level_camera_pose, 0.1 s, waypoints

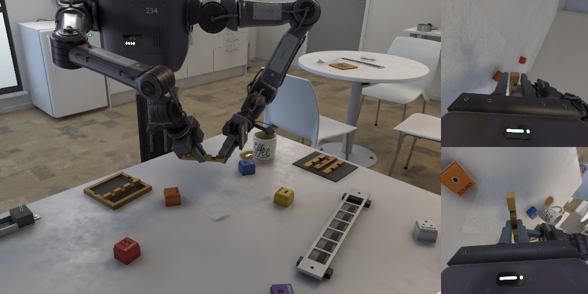R -49 510 1029, 41 81 41, 12 -50 86, 11. L 15 511 1035, -46 47 -76, -8 -87 -49, 27. Base. Camera 640, 1 42 91, 100 -1 0
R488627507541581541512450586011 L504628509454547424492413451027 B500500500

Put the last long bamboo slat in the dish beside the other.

R488627507541582541513450586000 L504627509454547424493413451027
